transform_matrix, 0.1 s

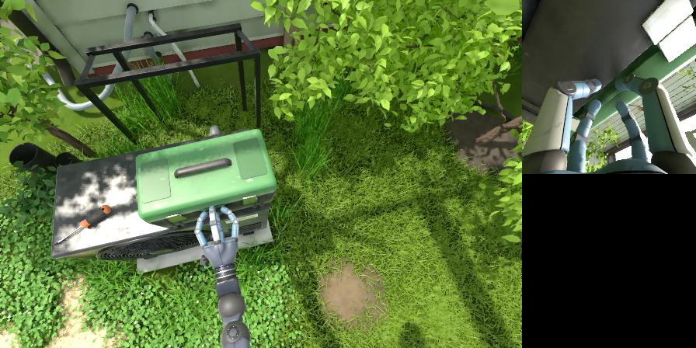R 383 170 677, 91 41 0, 0 0 100, 38, tips 0 -27 147, 27 -3 147, 0 27 147, -27 -3 147. Base. Camera 254 9 1397, 36 6 -93, 17 -99 0
matrix: -0.408 0.002 0.913 0.383 0.913 0.000 0.408 0.170 0.001 1.000 -0.002 0.677; gripper: 0.038; thumb: 0.000 -0.027 0.147; index: 0.027 -0.003 0.147; middle: 0.000 0.027 0.147; ring: -0.027 -0.003 0.147
base: 0.000 0.000 0.000

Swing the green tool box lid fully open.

matrix: -0.408 -0.060 0.911 0.380 0.913 -0.030 0.407 0.169 0.002 0.998 0.067 0.682; index: 0.027 0.000 0.147; middle: 0.000 0.028 0.147; ring: -0.028 0.000 0.147
